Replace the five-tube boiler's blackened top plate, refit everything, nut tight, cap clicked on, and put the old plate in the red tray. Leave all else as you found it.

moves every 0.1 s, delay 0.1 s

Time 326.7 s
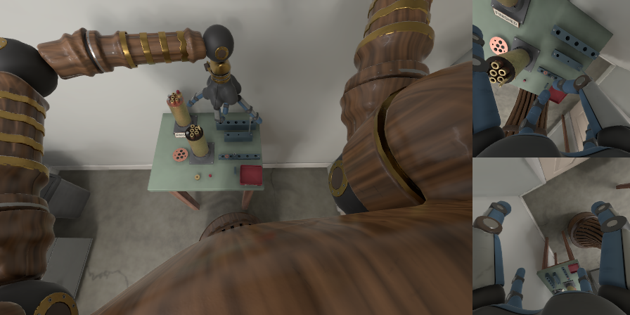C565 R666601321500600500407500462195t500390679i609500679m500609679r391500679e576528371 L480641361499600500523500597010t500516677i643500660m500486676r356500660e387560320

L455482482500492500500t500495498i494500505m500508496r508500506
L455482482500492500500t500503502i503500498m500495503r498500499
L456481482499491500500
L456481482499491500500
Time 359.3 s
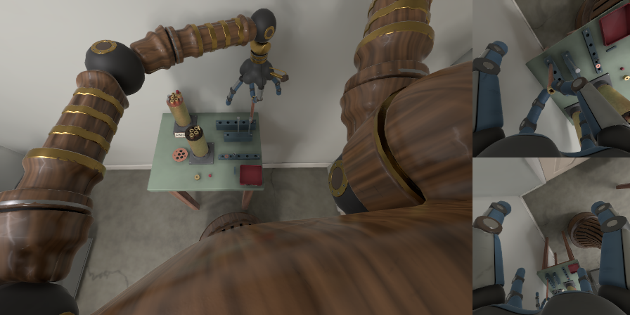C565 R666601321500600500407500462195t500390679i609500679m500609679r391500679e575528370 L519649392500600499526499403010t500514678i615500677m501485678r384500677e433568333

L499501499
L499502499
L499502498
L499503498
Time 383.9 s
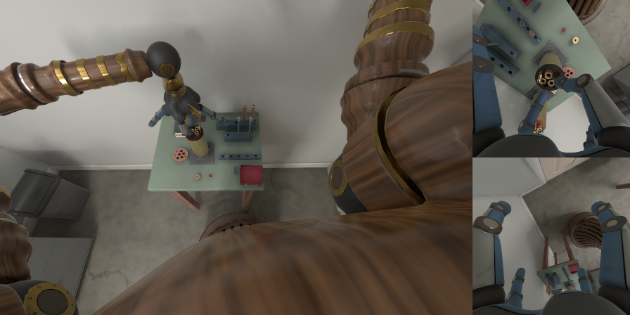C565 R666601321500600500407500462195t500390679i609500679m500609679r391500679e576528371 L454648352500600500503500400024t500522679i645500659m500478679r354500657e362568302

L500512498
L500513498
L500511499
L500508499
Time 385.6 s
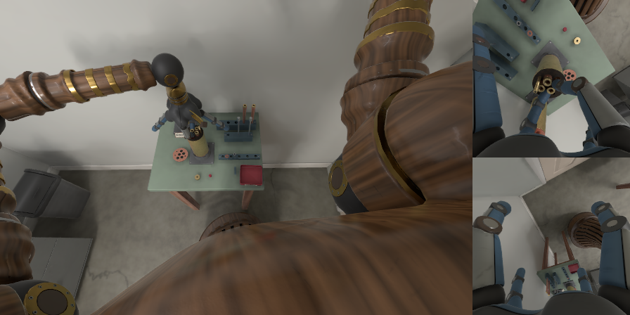C565 R666601321500600500407500462195t500390679i609500679m500609679r391500679e576528371 L454654352500600500503500400010t500515678i640500663m500485678r360500663e362572302

Li491500507r510500508
L500498498i492500506m500525484r507500505
L500493498i492500505r504500502
L500487498i494500504r502500501
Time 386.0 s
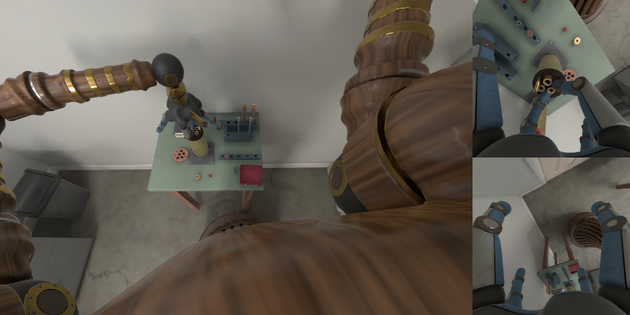C565 R666601321500600500407500462195t500390679i609500679m500609679r391500679e576528371 L454652352500600500502500400010t500515678i630500670m500485678r370500670e363571302

L499478498i495500503r504500503
L499468498i494500504r507500504
Re498502501 L500458499i495500503r505500503e500482501
L500451499r501500500
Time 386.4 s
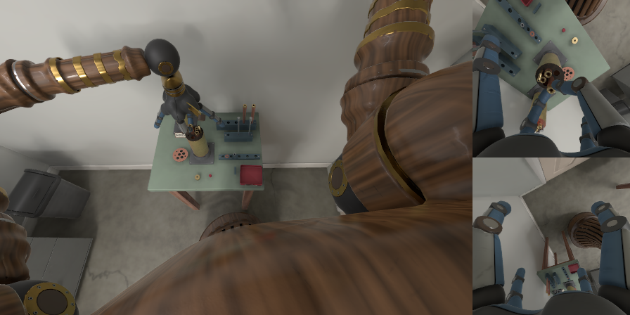C565 R666601321500600500407500462195t500390679i609500679m500609679r391500679e576528371 L454637352500600500503500400010t500515678i624500674m500485678r376500674e362564302

L500448498r502500501
L499447498
L499448499i499500500r504500502
L500448499
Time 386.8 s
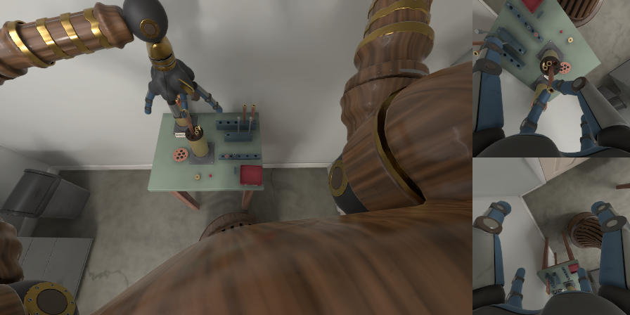C565 R666601321500600500407500462195t500390679i609500679m500609679r391500679e576528371 L454614352500600501503501400010t500515678i622500675m500485678r378500675e362552301

L500448498
L499448498i497500501r503500501
L499448499
L500452499i496500502r503500501
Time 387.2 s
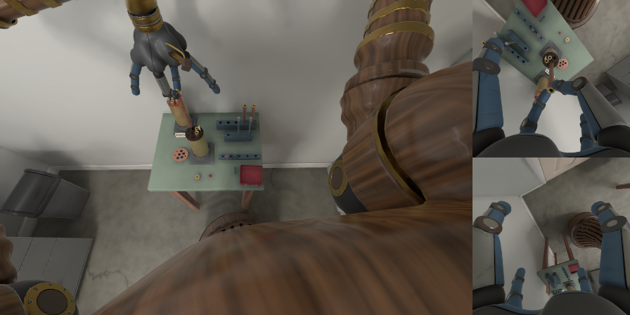C565 R666601321500600500407500462195t500390679i609500679m500609679r391500679e576528371 L454592352500600501502500400010t500515678i619500676m500485678r382500676e364539300

L501471500499499500500i496500502r503500501
L502491502499498500500
L506500505500497500500
L510500508501497500500
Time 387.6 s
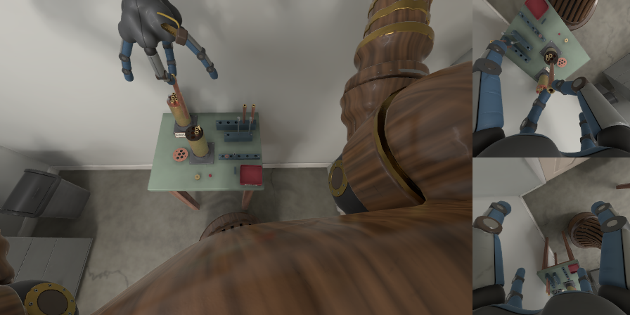C565 R666601321500600500407500462195t500390679i609500679m500609679r391500679e576528371 L456587353500600500505500400010t500515678i616500677m500485678r384500677e366535302

L515499512500497500500
L519499516500496500500
L523499519501496500500
L525501521501496500500
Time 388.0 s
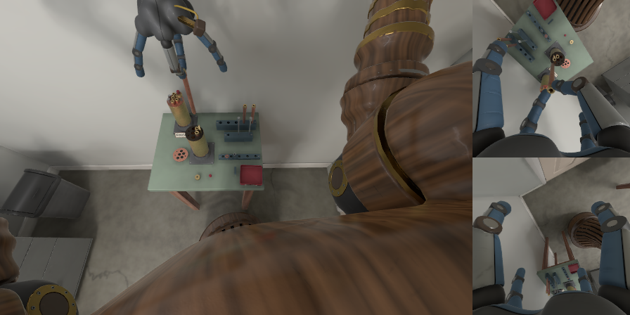C565 R666601321500600500407500462195t500390679i609500679m500609679r391500679e576528371 L465587362500600500511500401010t500515678i616500677m500485678r384500677e375534308

L526510523501496500500
L527521524501496500500
L527529524501496500500
L527533524501496499500
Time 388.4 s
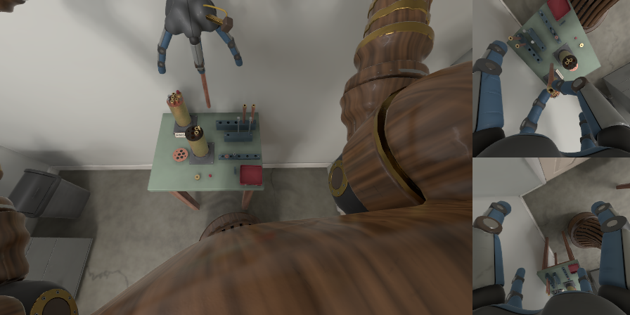C565 R666601321500600500407500462195t500390679i609500679m500609679r391500679e576528371 L477597373499600499518499402010t500515678i616500677m500485678r384500677e388537317

L527534524501496499500
L527534523501496500500
L527533522501496500500
L525533521502496499500
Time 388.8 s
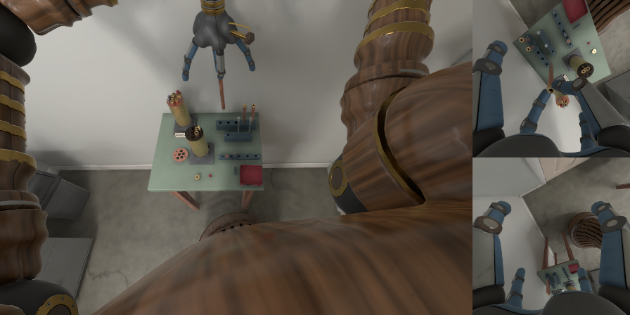C565 R666601321500600500407500462195t500390679i609500679m500609679r391500679e576528370 L489613384500600499524499403010t500515678i616500677m500485678r384500677e401546325

L522534519502497499500
L518534516501498500500
L514533512501498500500
L510534508
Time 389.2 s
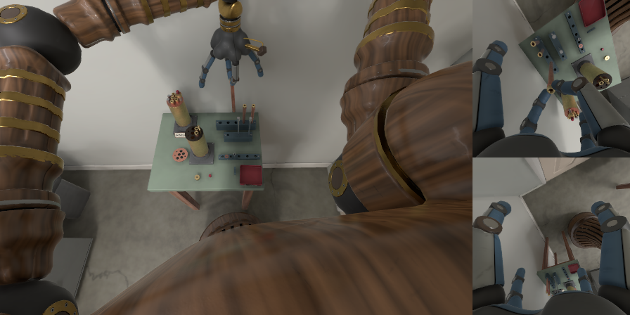C565 R666601321500600500407500462195t500390679i609500679m500609679r391500679e575528370 L497628391499600499528499404010t500515678i616500677m500485678r384500677e412554329

L505534504502499499500
L503534501
L501528500
L499522499500500500500
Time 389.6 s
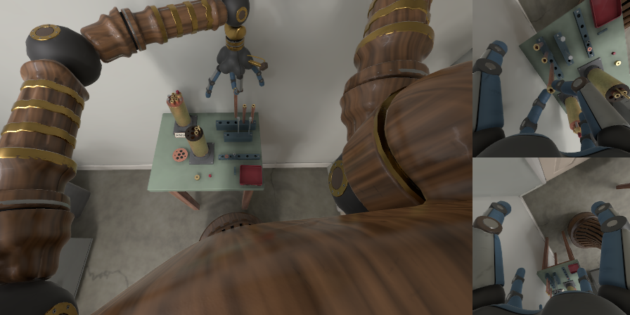C565 R666601321500600500407500462195t500390679i609500679m500609679r391500679e575528370 L498641393500600500528500404010t500515678i616500677m500485678r384500677e414562330

L499511498
hold
hold
hold
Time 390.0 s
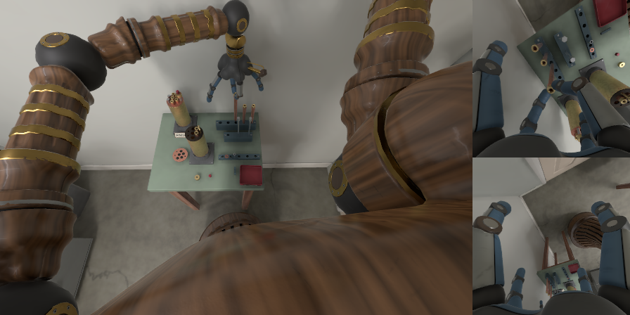C565 R666601321500600500407500462195t500390679i609500679m500609679r391500679e575528370 L498644393500600500528500404010t500515678i616500677m500485678r384500677e414563330

hold
hold
hold
hold
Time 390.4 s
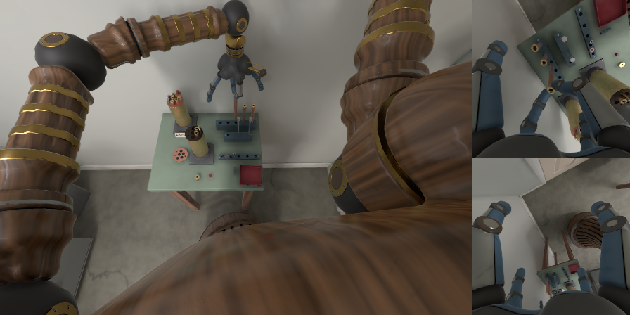C565 R666601321500600500407500462195t500390679i609500679m500609679r391500679e575528370 L498644393500600500528500404010t500515678i616500677m500485678r384500677e414563330

hold
L500499498
L499501498
L499503498501500500500
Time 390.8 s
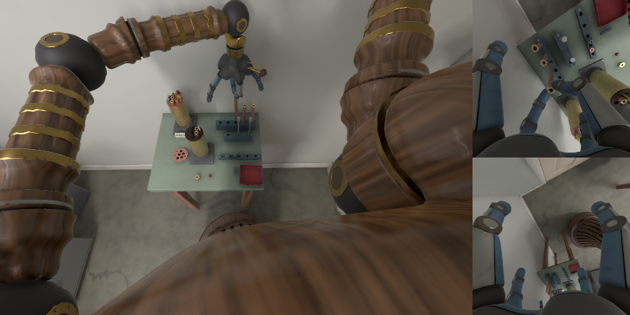C565 R666601321500600500407500462195t500390679i609500679m500609679r391500679e575528370 L498645393500600500528500404010t500515678i616500677m500485678r384500677e414564330

L499504498
L499504498501500500500
L499505498501500500500
L500505498501500500500
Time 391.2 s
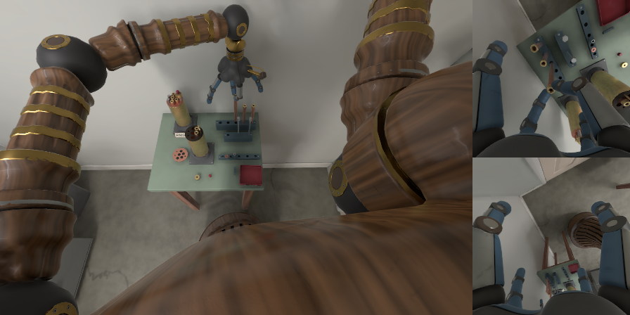C565 R666601321500600500407500462195t500390679i609500679m500609679r391500679e575528370 L498647393500600501528501404010t500515678i616500677m500485678r384500677e414565330

L500505498501500500500
hold
L499501498501500500500
hold
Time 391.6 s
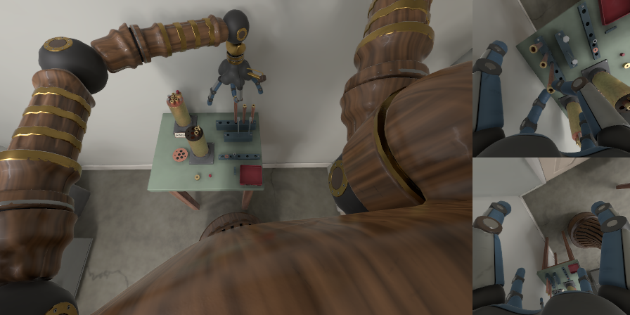C565 R666601321500600500407500462195t500390679i609500679m500609679r391500679e575528370 L498649393500600502528502404010t500515678i616500677m500485678r384500677e414565330

hold
hold
hold
hold
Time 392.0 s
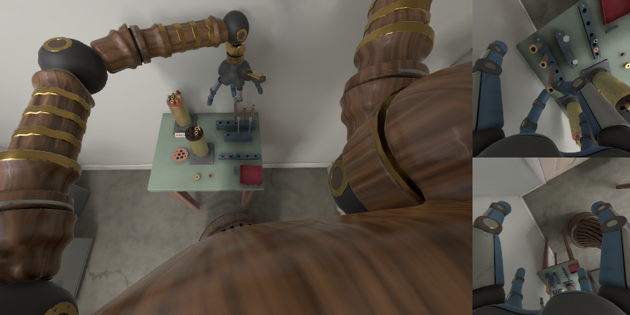C565 R666601321500600500407500462195t500390679i609500679m500609679r391500679e575528370 L498649393500600502528502404010t500515678i616500677m500485678r384500677e414565330

hold
hold
hold
hold
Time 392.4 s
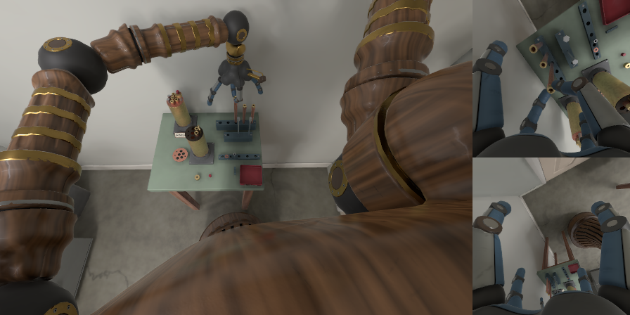C565 R666601321500600500407500462195t500390679i609500679m500609679r391500679e575528370 L498649393500600502528502404010t500515678i616500677m500485678r384500677e414565330

L500500498
L500501498
L500502497
L500502498
